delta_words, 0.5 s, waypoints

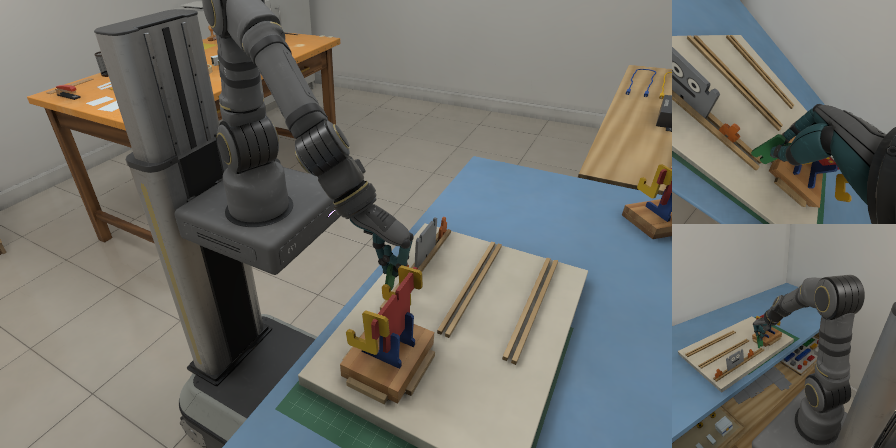R 60 485 579, 0 100 0, 84 0 -54, 0, tips 12 34 105, 13 47 106, 5 37 56. Base. Camera 586, -3 56 83, 100 5 0

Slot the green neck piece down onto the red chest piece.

R up 11 near 1 cw 1t501508497i501492497m500500499 B500500500
